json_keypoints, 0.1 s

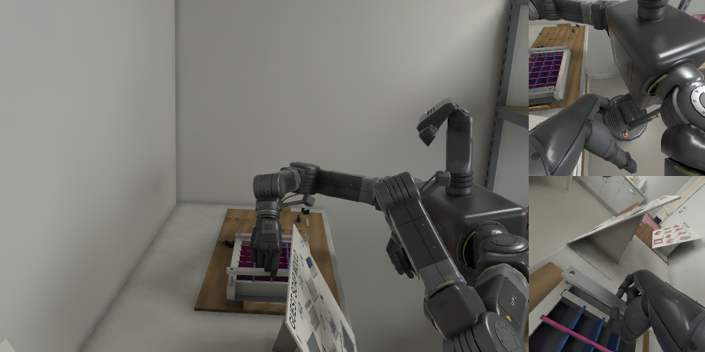R 476 -52 89, 0 0 -100, 20 98 0, 9, tips 18 30 107, 18 63 108, 6 45 63, -10 43 56, -22 42 51. L 193 199 201, -51 28 -81, 5 95 29, 96, tips 15 12 123, 21 -106 124, 4 -106 125, -13 -107 122, -28 -104 102. Base. Camera 730 1139 659, -18 -95 -25, -98 18 4
{"right": {"points": [476.3, -52.1, 209.0, 473.5, -66.2, 89.0, 479.1, -37.9, 89.0], "thumb": [17.5, 30.1, 106.6], "index": [18.4, 62.7, 108.2], "middle": [6.1, 45.3, 63.0], "ring": [-10.1, 43.5, 55.6], "little": [-22.0, 42.0, 50.6]}, "left": {"points": [254.6, 165.8, 298.9, 196.4, 254.6, 218.3, 190.4, 143.9, 184.1], "thumb": [15.1, 12.0, 123.1], "index": [21.1, -105.7, 124.2], "middle": [4.0, -106.2, 125.3], "ring": [-12.5, -106.9, 121.5], "little": [-28.1, -104.4, 102.2]}, "base": [0.0, 0.0, 0.000]}

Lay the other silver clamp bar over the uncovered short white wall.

{"right": {"points": [475.9, -52.0, 205.9, 474.0, -61.8, 85.9, 477.9, -42.2, 85.9], "thumb": [17.6, 38.0, 102.7], "index": [19.7, 53.3, 103.7], "middle": [6.1, 45.4, 62.9], "ring": [-10.2, 43.8, 55.5], "little": [-21.5, 41.6, 51.2]}, "left": {"points": [254.4, 165.6, 298.9, 196.3, 254.6, 218.4, 190.3, 143.9, 184.1]}}
